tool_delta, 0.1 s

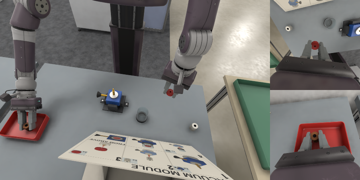R -420 597 213, 3 60 -80, -100 0 -5, 27. L 162 433 303, -1 100 0, -87 -1 48, 26. Base. Camera 1449, 5 82 58, 100 -6 0

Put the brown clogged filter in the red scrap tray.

R500499500500500500515 L500500500500500500474 B500500500
